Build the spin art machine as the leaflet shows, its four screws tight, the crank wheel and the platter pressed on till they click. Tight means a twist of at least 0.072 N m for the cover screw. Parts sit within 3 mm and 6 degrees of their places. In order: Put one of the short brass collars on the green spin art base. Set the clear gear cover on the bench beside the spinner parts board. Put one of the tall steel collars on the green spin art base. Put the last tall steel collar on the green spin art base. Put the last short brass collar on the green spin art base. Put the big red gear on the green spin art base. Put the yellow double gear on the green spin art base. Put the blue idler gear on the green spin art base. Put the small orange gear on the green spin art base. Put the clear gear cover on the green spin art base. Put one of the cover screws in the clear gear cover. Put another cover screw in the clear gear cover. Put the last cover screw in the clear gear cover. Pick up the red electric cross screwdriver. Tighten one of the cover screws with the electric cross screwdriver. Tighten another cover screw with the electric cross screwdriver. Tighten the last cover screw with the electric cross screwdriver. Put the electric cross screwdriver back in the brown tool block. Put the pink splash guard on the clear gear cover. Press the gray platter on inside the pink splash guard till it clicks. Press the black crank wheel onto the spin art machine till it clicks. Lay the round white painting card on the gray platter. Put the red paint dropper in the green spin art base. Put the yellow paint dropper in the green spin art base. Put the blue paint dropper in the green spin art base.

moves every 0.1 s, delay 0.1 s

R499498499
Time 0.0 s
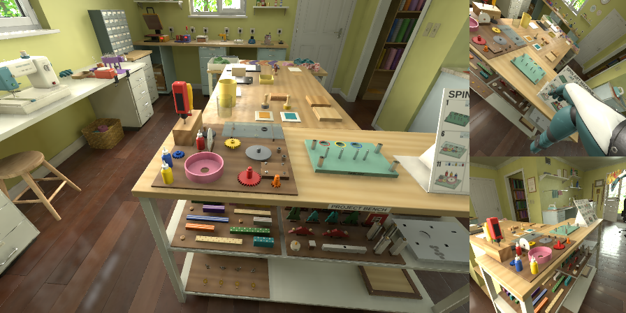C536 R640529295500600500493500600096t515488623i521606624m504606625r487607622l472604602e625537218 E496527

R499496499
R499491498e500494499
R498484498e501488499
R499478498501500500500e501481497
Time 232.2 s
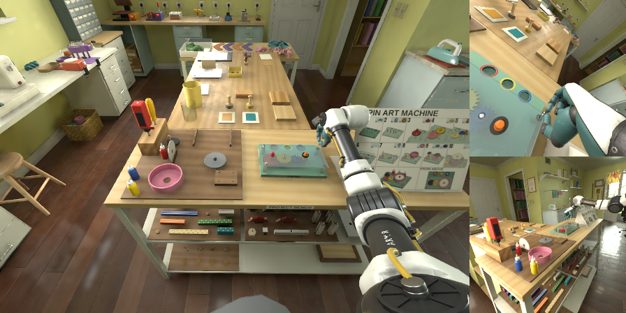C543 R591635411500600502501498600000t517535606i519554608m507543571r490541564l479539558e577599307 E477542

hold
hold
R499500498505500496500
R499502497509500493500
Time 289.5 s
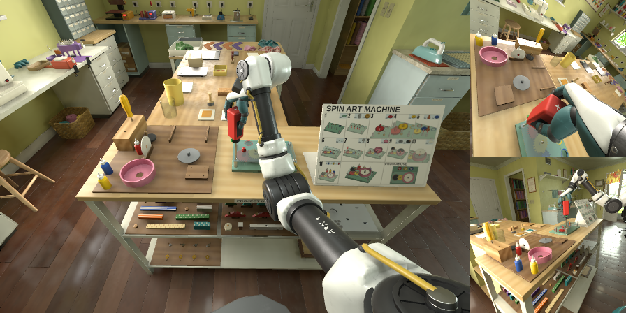C543 R503597393495600494433501575036t519520624i523571626m506571625r489543556l478542551e531598318 E477542

R500495498500499499500
R499498498t501535488
R499498499500499500500
hold
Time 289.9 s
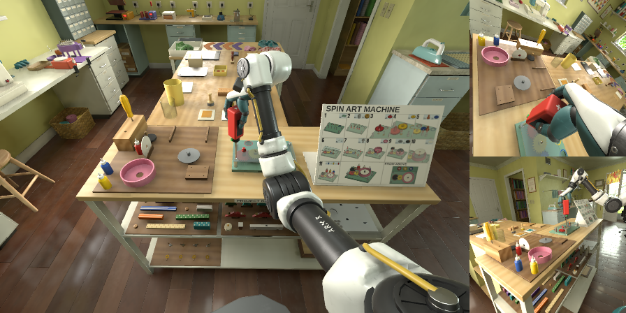C543 R504596393496600495432501573036t519520624i523571626m506571625r489543556l478542551e531597319 E477542

R500498498
Rt500535488
hold
R500496498
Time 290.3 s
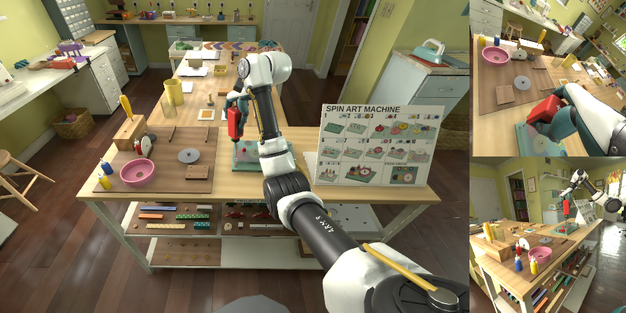C543 R504596393495600495432501573036t518520624i523571626m506571625r489543556l478542551e532597318 E477542

R501488499
R505479501500501500500
R520481507500506500500
R535489513500511500500
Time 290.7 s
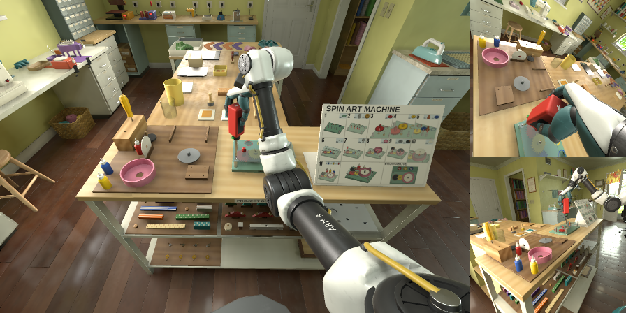C543 R505593394495600494432501573036t517520624i523571626m506571625r489543556l478542551e532595320 E477542

R545494516500514500500t500534488m500485494
R546493517501514500500
R546493517501515500500
R546493517500515500500
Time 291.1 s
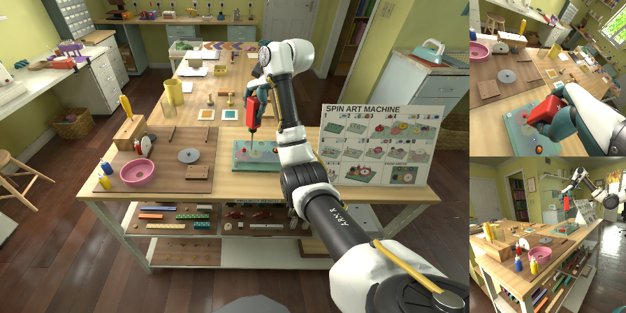C543 R521590400494600495446501584036t515521624i523571625m506572625r489543556l478542551e542592322 E477542

R545493517500514499500
R546493517501514499500
R547493518501515500500
R547493517500515500500
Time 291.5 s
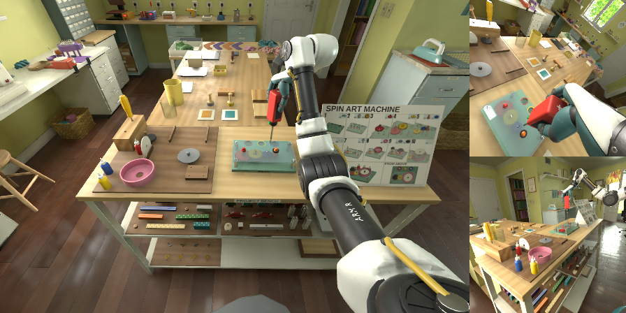C543 R541589408494600497465501594036t514521624i523571626m506572625r489543556l478542551e552587323 E477542

R543494516500514499500
R536497513501512499500
R522505507
R508511501
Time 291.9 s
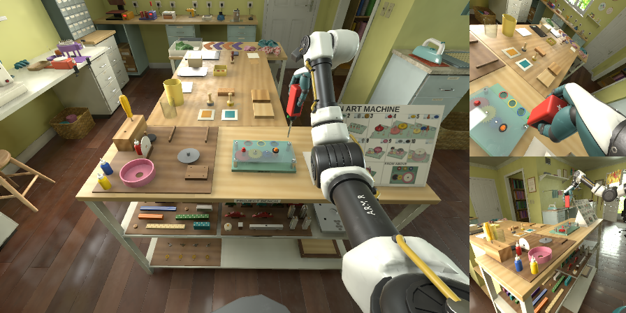C543 R559588415493600498484501599036t514521624i523571626m507572625r489543556l478542551e557579325 E477542

R500509499
R498502498500501500500
R498497498
hold
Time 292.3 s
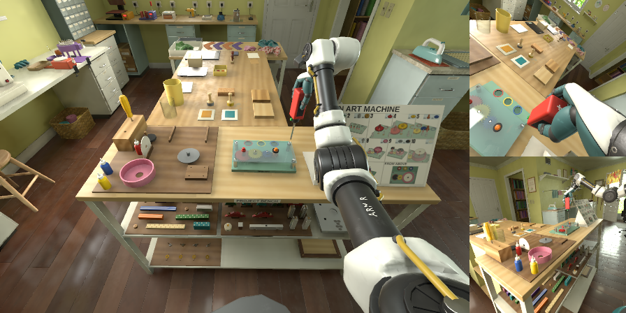C543 R561592416493600498486501599036t513521624i523571626m507572625r489543556l478542551e558581324 E477542

hold
R500497498t504534488i499483495
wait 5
R499496498
hold
Rt505534488
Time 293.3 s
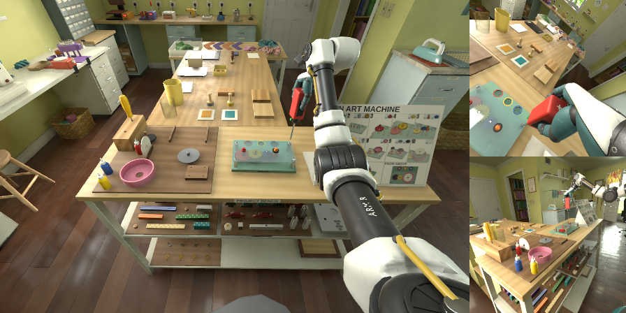C543 R561592416493600498487501599036t514521624i523571625m507572625r489543556l478542551e558581324 E477542

hold
hold
R499502498501500500500
R499507498502500500500
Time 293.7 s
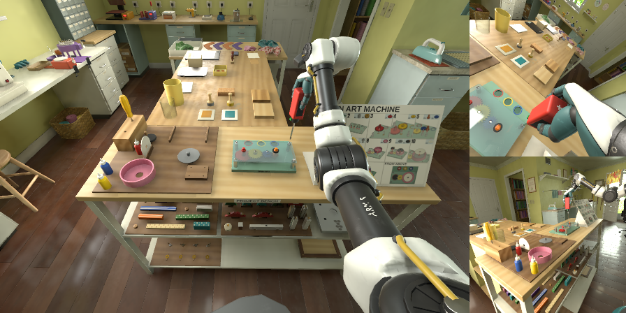C543 R561592416493600498487501599036t515521624i523571625m507572625r489543556l478542551e558581324 E477542

R500508498
R500505498
R499503498
R499502498
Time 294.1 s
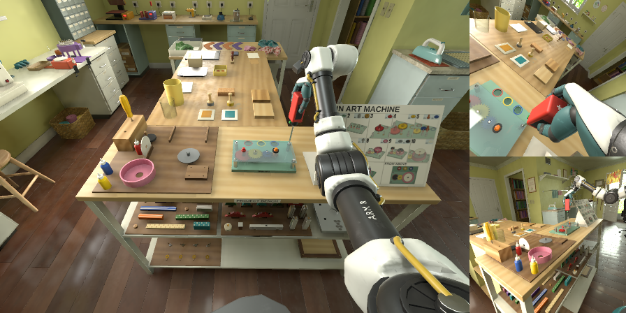C543 R561595417493600500487499599036t515521624i523571625m507572625r489543556l478542551e559584323 E477542

hold
hold
R499503499
hold
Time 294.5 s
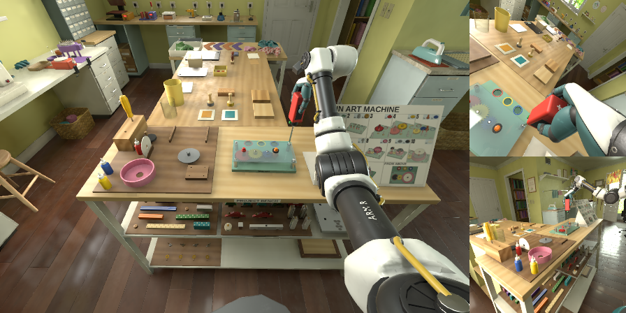C543 R561596417493600500487499599036t515521624i523571625m507572625r489543556l478542551e559584323 E477542

R499505498
R499507498
hold
hold
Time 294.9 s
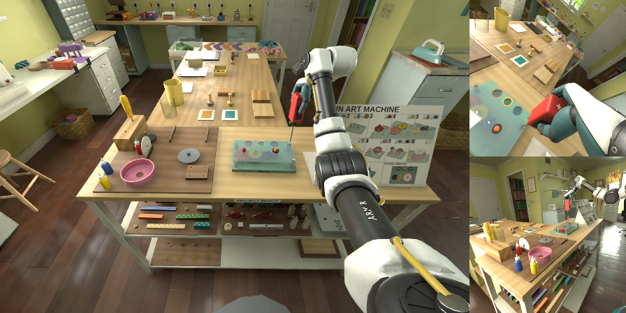C543 R561596417493600501487498599036t515521624i523571625m507572625r489543556l478542551e560585323 E477542

hold
hold
hold
R499506498
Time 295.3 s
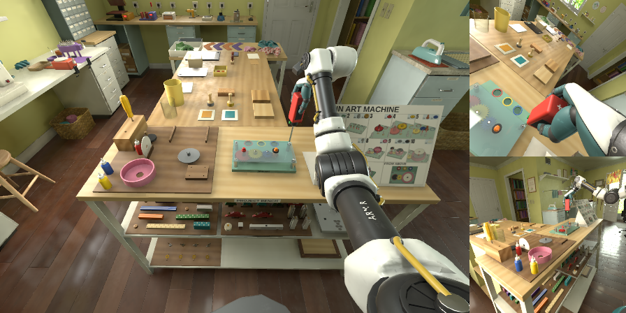C543 R562596417493600501487498599036t515521624i523571625m507572625r489543556l478542551e559584323 E477542

hold
hold
hold
hold
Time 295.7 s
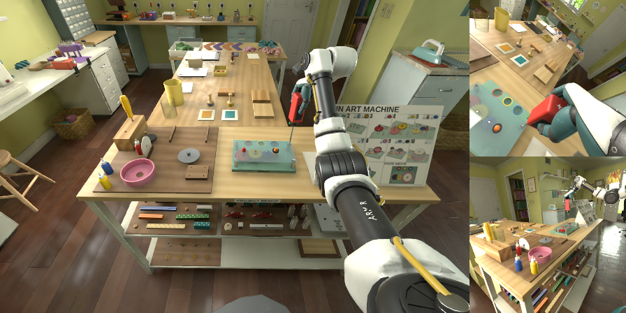C543 R562596417493600500487499599036t515521624i523571625m507572625r489543556l478542551e560585323 E477542

hold
hold
R499506498
hold
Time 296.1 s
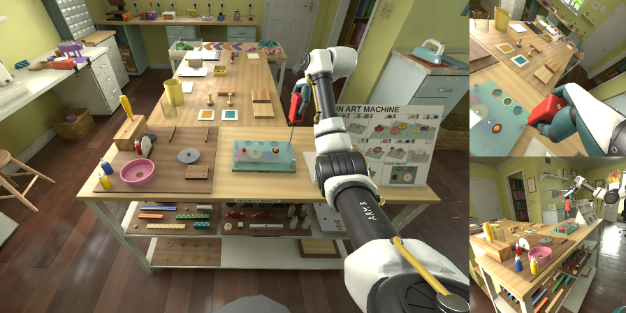C543 R562596417493600501487498599036t515521624i523571625m507572625r489543556l478542551e560585323 E477542

hold
hold
hold
hold
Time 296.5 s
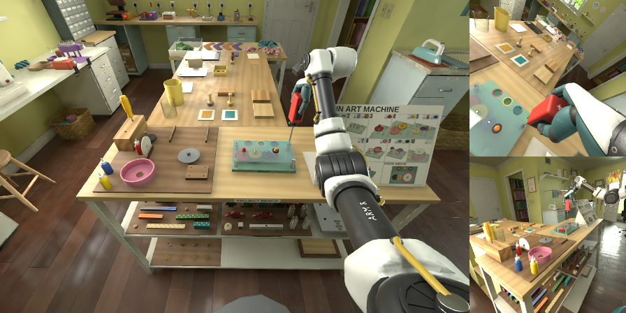C543 R562596417493600501487498599036t515521624i523571625m507572625r489543556l478542551e560585323 E477542

hold
hold
hold
hold
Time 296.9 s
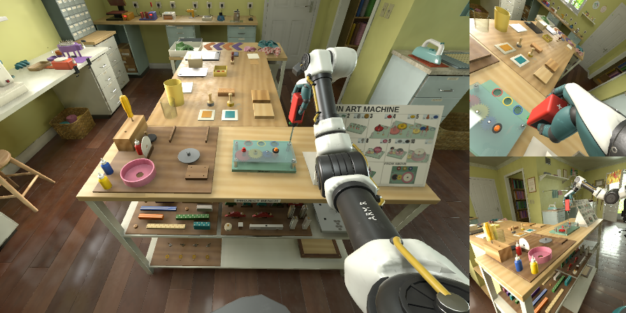C543 R562596417493600500487499599036t515521624i523571625m507572625r489543556l478542551e560585323 E477542

hold
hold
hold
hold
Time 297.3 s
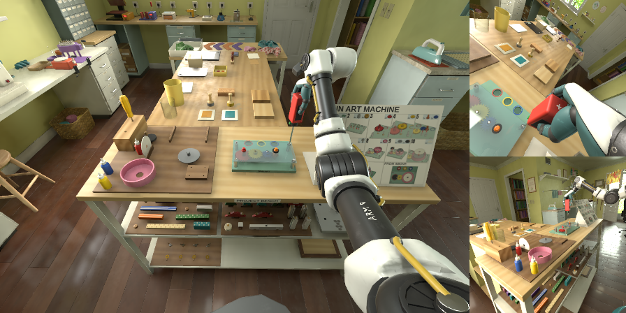C543 R561597417493600501487498599036t515521624i523571625m507572625r489543556l478542551e560585323 E477542

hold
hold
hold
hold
